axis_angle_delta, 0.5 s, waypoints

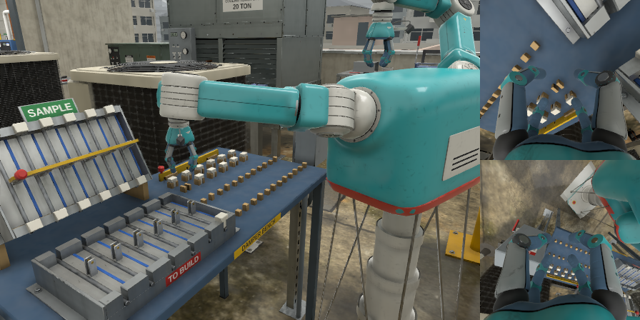R 270 -197 396, 1 0 -100, 0 100 0, 40, tips 0 -27 123, 26 0 123, 0 26 123, -26 0 123. L 473 438 114, 1 -1 -100, -36 93 -1, 60, tips 0 36 123, 36 0 123, 0 -37 124, -36 0 123. Base. Camera -448 859 488, 77 -54 -34, -57 -82 -1

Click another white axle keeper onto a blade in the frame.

right position: 0.0 0.0 0.0; rotation: 0.00 1.00 0.07 0.1; gripper: 4.0; thumb: 0.0 0.0 0.0; index: 0.0 0.0 0.0; middle: 0.0 0.0 0.0; ring: 0.0 0.0 0.0
left position: 10.7 -1.1 -2.8; gripper: 6.0; thumb: 0.0 0.0 0.0; index: 0.0 0.0 -0.1; middle: 0.0 0.0 0.0; ring: 0.0 0.0 0.0
base: 0.0 0.0 0.0
